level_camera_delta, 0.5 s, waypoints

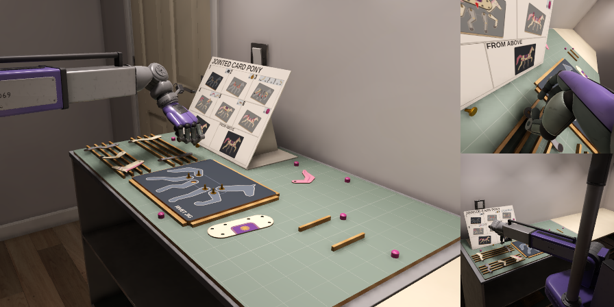R -122 404 1238, 5 100 5, 77 0 -64, 5, tips 17 30 104, 18 65 105, 7 36 86, -9 32 78, -18 32 70. Base. Camera 452, 0 33 94, 100 0 0

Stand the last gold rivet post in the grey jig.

R509509594510508493501t500500499i500500500m500500500r500500500l500500501 B500500500
